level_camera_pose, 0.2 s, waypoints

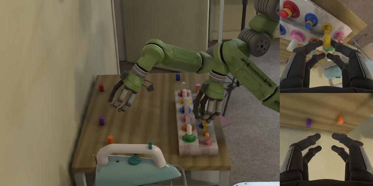R -136 806 1263, -61 78 -13, 22 0 -98, 27, tips 19 -21 146, 18 22 146, -18 21 146, -18 -21 146. L 185 831 1185, -32 93 -16, 44 -1 -90, 16, tips 18 16 147, 18 -16 147, -18 -9 144, -18 8 144. Base. Camera 946, -3 52 86, 100 5 0
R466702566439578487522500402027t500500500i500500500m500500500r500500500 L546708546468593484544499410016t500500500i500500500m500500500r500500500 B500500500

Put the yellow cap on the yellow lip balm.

R466701566439578487522501402027t500499500m500499500 L546712546469594484544499410001t500494498i500510496m500501500r500499500
